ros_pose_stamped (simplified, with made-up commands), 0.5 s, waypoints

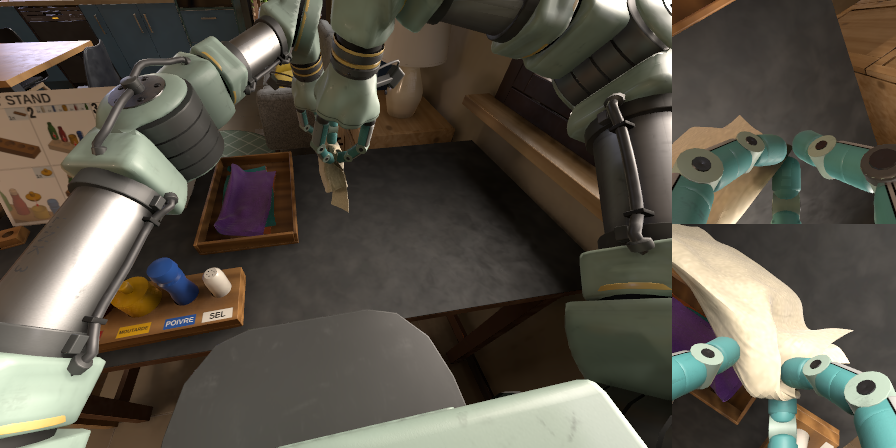R 473 -79 240, 25 12 -96, -97 3 -24, 21, tips 0 -39 147, 8 2 145, -8 3 146. L 686 -79 180, 32 -16 -93, 95 5 32, 5, tips 0 15 147, 8 -3 146, -8 -3 146. Base. Head -10 48. Camera 104 -15 478, 65 -12 -75, -17 -98 0
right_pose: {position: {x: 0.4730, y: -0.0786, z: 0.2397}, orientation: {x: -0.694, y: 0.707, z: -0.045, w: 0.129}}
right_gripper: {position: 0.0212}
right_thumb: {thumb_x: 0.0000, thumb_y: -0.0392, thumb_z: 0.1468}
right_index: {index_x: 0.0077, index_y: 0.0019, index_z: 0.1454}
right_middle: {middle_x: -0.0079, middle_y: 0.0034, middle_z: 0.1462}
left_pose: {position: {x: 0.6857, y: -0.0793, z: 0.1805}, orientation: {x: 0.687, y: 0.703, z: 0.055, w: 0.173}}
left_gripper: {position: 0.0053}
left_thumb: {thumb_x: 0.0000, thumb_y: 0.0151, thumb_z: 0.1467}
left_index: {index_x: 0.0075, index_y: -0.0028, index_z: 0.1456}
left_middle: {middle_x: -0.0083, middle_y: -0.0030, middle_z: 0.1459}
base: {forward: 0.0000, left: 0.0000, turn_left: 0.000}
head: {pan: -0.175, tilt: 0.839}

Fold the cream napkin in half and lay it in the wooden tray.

right_pose: {position: {x: 0.4459, y: -0.0825, z: 0.2847}, orientation: {x: -0.697, y: 0.708, z: -0.020, w: 0.113}}
right_gripper: {position: 0.0063}
right_thumb: {thumb_x: 0.0000, thumb_y: -0.0393, thumb_z: 0.1468}
right_index: {index_x: 0.0044, index_y: 0.0023, index_z: 0.1444}
right_middle: {middle_x: -0.0037, middle_y: 0.0021, middle_z: 0.1443}
left_pose: {position: {x: 0.6387, y: -0.0827, z: 0.1782}, orientation: {x: 0.700, y: 0.705, z: 0.003, w: 0.111}}
left_gripper: {position: 0.0000}
left_thumb: {thumb_x: 0.0000, thumb_y: 0.0144, thumb_z: 0.1469}
left_index: {index_x: 0.0034, index_y: -0.0025, index_z: 0.1441}
left_middle: {middle_x: -0.0050, middle_y: -0.0026, middle_z: 0.1448}
base: {forward: 0.0001, left: 0.0000, turn_left: 0.000}
head: {pan: -0.176, tilt: 0.839}
